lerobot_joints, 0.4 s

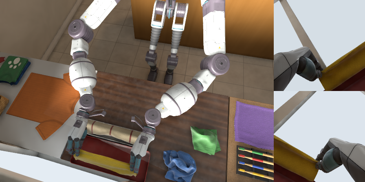R joints 91 35 -76 65 -30 -29 105, 1085 -262 920, 76 0 -65, 65 0 76, 0, tips 21 46 154, 31 65 156, 5 64 155. L joints 87 19 -67 63 -29 -36 90, 1080 38 919, 76 -4 -65, -64 4 -76, 0, tips 17 -49 153, 28 -65 156, 5 -65 154. Torso joints 435. Base. Camera 1102 118 1812, -42 -17 -89, -26 96 -7
{"right_j1.pos": 91.5, "right_j2.pos": 35.4, "right_j3.pos": -75.8, "right_j4.pos": 65.0, "right_j5.pos": -29.7, "right_j6.pos": -29.2, "right_j7.pos": 104.7, "right_grip.pos": 0, "right_thumb_x.pos": 21.4, "right_thumb_y.pos": 46.2, "right_thumb_z.pos": 154.3, "right_index_x.pos": 30.6, "right_index_y.pos": 65.5, "right_index_z.pos": 155.8, "right_middle_x.pos": 5.0, "right_middle_y.pos": 64.0, "right_middle_z.pos": 155.1, "left_j1.pos": 87.1, "left_j2.pos": 18.5, "left_j3.pos": -67.2, "left_j4.pos": 63.5, "left_j5.pos": -29.1, "left_j6.pos": -36.4, "left_j7.pos": 90.0, "left_grip.pos": 0, "left_thumb_x.pos": 17.1, "left_thumb_y.pos": -49.3, "left_thumb_z.pos": 153.4, "left_index_x.pos": 28.4, "left_index_y.pos": -65.0, "left_index_z.pos": 155.5, "left_middle_x.pos": 5.4, "left_middle_y.pos": -65.0, "left_middle_z.pos": 153.8, "t1.pos": 434.8, "forward.pos": 0.0, "left.pos": 0.0, "turn_left.pos": 0.0}

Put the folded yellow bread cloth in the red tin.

{"right_j1.pos": 89.2, "right_j2.pos": 32.9, "right_j3.pos": -74.7, "right_j4.pos": 60.3, "right_j5.pos": -36.5, "right_j6.pos": -27.6, "right_j7.pos": 109.8, "right_grip.pos": 0, "right_thumb_x.pos": 25.0, "right_thumb_y.pos": 80.8, "right_thumb_z.pos": 139.7, "right_index_x.pos": 28.3, "right_index_y.pos": 40.7, "right_index_z.pos": 144.7, "right_middle_x.pos": 7.1, "right_middle_y.pos": 52.7, "right_middle_z.pos": 149.1, "left_j1.pos": 85.2, "left_j2.pos": 16.5, "left_j3.pos": -66.2, "left_j4.pos": 58.8, "left_j5.pos": -35.0, "left_j6.pos": -34.0, "left_j7.pos": 94.2, "left_grip.pos": 0, "left_thumb_x.pos": 25.2, "left_thumb_y.pos": -81.5, "left_thumb_z.pos": 139.7, "left_index_x.pos": 28.8, "left_index_y.pos": -41.5, "left_index_z.pos": 145.6, "left_middle_x.pos": 6.4, "left_middle_y.pos": -55.7, "left_middle_z.pos": 149.1, "t1.pos": 435.0, "forward.pos": 0.0, "left.pos": 0.0, "turn_left.pos": 0.0}
